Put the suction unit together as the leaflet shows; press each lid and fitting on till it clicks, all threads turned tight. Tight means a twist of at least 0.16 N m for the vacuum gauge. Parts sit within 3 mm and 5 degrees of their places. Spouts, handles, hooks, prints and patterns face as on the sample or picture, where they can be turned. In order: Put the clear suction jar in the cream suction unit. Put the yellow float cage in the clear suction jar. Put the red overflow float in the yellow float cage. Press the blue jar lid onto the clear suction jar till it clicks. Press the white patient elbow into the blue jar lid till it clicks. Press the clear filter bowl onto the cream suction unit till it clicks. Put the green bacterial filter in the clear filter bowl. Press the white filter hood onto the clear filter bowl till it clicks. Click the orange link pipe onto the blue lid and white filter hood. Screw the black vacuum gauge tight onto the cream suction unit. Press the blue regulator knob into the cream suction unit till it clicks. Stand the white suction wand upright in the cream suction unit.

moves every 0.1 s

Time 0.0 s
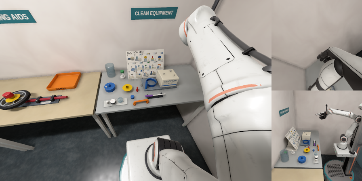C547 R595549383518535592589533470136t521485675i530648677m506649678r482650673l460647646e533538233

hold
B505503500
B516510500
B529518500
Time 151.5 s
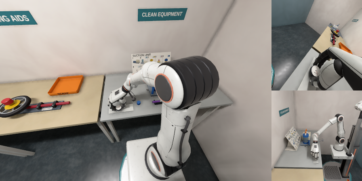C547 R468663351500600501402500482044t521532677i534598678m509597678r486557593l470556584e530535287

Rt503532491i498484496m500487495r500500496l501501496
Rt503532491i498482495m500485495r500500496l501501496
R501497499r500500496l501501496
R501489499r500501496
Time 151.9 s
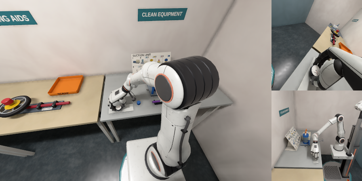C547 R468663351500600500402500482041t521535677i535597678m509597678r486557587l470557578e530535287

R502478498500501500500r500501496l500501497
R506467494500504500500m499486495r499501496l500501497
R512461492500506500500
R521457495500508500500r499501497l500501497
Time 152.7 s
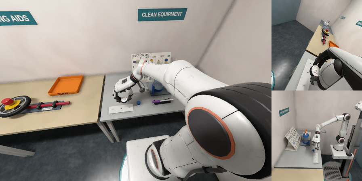C547 R484633352499600501400499503041t521535677i535597678m509597678r486559581l469559573e540532261

R542467516499512499500
R543470518499513499500r500502499
R544471520499514498500
R544473521499514498500
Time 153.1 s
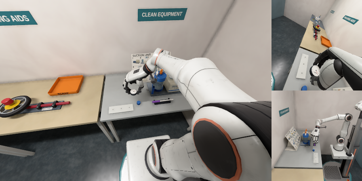C547 R502620359499600501403499522041t521535677i535597678m509597678r486561580l469560572e539533256

R545475522500514498500
R546477523500515499500
R546478523500515499500
R547480525500515498500
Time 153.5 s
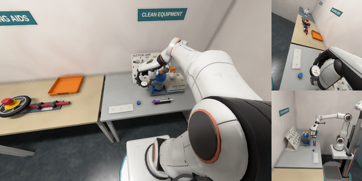C547 R519611367499600501409499541041t521535677i535597678m509597678r486561579l469560572e538532258

R546481525500515498500
R547482526500516499500
R547484526500515499500
R547486526500515499500
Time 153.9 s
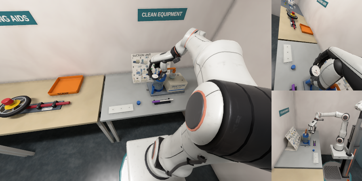C547 R541602379499600500422499562041t521535677i535597678m509597678r486561579l469560572e539532265

R547488528500516499500
R548489528501516499500
R547491529501515498500
R547493529501515498500t505532490
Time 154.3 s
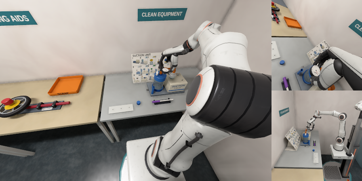C547 R561597391499600500438500579041t521535677i535597678m509597678r486561579l469560572e543533275

R547496530500515499500
R548500531501515499500
R547503532501515498500
R546507531501514498500
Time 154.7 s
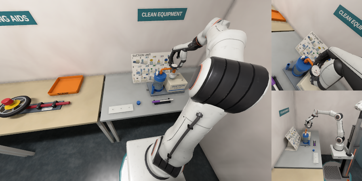C547 R581596404499600499457501590041t522535676i535597678m509597678r486561579l469560572e551536287

R544511531501513499500
R542517532501513499500
R538523532501513499500
R534530530502512498500
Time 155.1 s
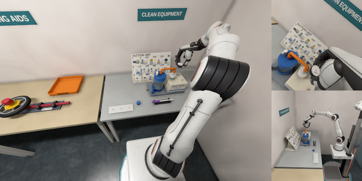C547 R598603418499600498475502597041t522535676i535597678m509597678r486561579l469560572e559542300

R529536527502511498500
R521539523502510499500
R514540519501508499500
R507536513501506499500
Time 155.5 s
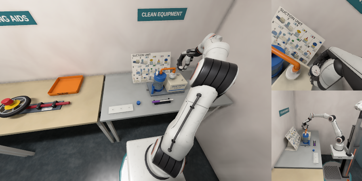C547 R608619428499600499489501599041t522535676i535597678m509597678r486561579l469560572e564548308

R503529509501505498500
R500515504
R499505501
hold
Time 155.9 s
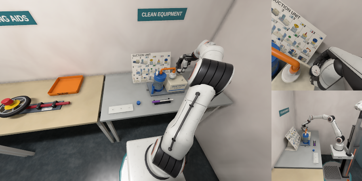C547 R609627431500600499493501600041t522535676i535597678m509597678r486561579l469560572e565549310

R499499499501500500500
R499499499
hold
hold
hold
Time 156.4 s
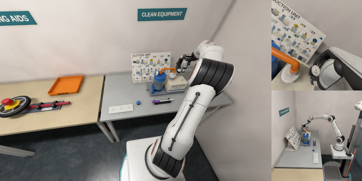C547 R609627431500600500493500600041t522535676i535597678m509597678r486561579l469560572e565549310

R499499498
hold
R499498498
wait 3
R499500498
R500502498501498500500
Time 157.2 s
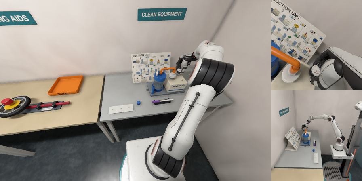C547 R608628431500600500493500600041t522535676i535597678m509597678r486561579l469560572e564549309

R501503498
R501504499501499501500
R499504499
R499504499
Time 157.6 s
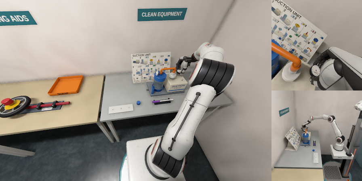C547 R609630431500600501491499600041t522535676i535597678m509597678r486561579l469560572e565549310

R499503499
R499504498
R499505498
R499498499
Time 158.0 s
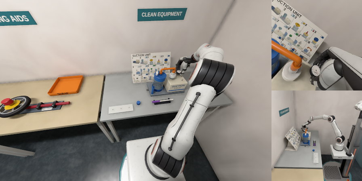C547 R609631431500600501491499600041t522535676i534597678m509597677r486561579l469560572e565549310

hold
hold
hold
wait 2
R498499498500510500500
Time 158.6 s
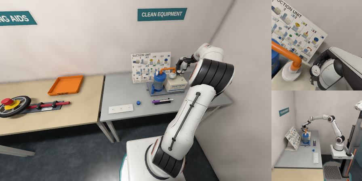C548 R609631431499600501493499600041t522535676i535597678m509597677r486561579l469560572e565550310

R498499498499521500500t505532491i497481495
R498499498499526499500
R498500498500526499500
R498500498500525499500
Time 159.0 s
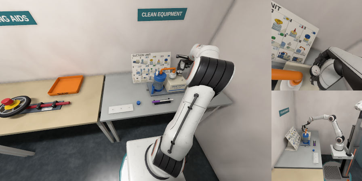C547 R609631431499600501530499595041t522535676i534598678m509597677r486561579l469560572e560546307

R497500498500525499500
R497500498499524499500t505530491i497482495
R499499501499518499500t502514497i498491498m500493498
R502499504t500499500i500499500m500499500
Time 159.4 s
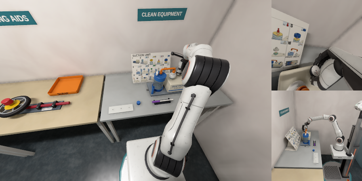C547 R609631431500600501557500582042t521533676i534597678m509596677r486561579l469560572e556545307

R504499507i500501500m500501500
R505499509t501501500i501503500m500503500
R502499510t501503499i500504500m500504500
R498499510t502505499i500505500m500504500
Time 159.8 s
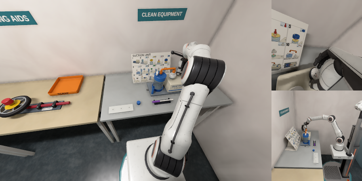C547 R610631434500600500557500582057t519521677i534600678m509599677r486561579l469560572e557547310

R495500511t503503499i500509500m500509500r500500504l500499502
R495500511t502504499i500509500m500510500r500496508l501497507
R497500511t501505499r500498505l501498505
R499499511501500500500t500506499r500497508l501498507
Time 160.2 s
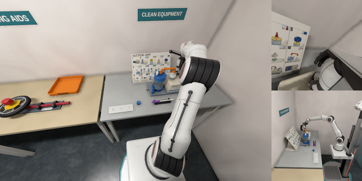C547 R608631438500600500557500582068t522519677i534609678m509609677r486558586l469557578e557549313

R501499511t500507500r500499507l501499506
R503499510t499508500
R505499510t498508500
R507499509t496507499r500500501l500500502
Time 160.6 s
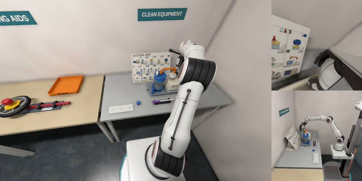C548 R608631444500600500557500582064t525524677i534610678m509610677r486557593l470556584e558552317

R509499507t495506499r500500501
R510499506
R512498504t494502500
R512499502t493500500
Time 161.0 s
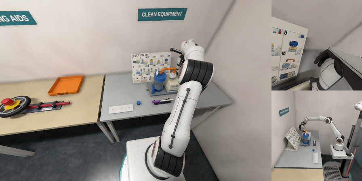C548 R612631447500600501557500582059t525529676i534610678m509610677r486557594l470556585e560555320

R513499500t492498500
R513499498t492496500
R513500495t492494500
R512500493t492491500
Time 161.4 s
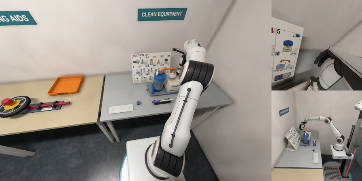C548 R617631447500600501557499582056t522533676i534610678m509610677r486557594l470556585e562557321

R511501491t493489500
R509501490t495486501
R507501488t498485501
R504501488t500485501
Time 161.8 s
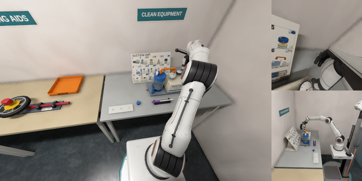C548 R621631443500600501557499582060t515528676i534610678m509610677r486557594l470556585e563556319

R501501487t502485501
R499501487t504485501
R497501486t507487501
R495500487t508491501
